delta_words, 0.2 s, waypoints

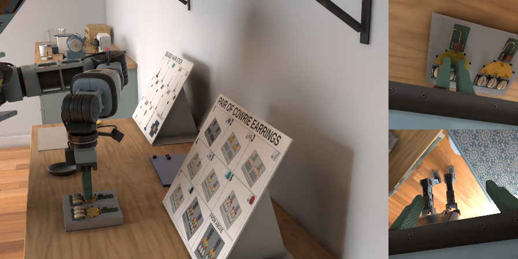R -460 278 1005, 0 100 0, -25 0 -97, 110. L -266 493 1279, 0 100 0, 26 0 -97, 11. Base. Camera 530, 0 26 97, 100 2 0

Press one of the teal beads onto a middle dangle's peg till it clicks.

R right 1 near 1 L right 0 tipaway 0 close 11 B500500500
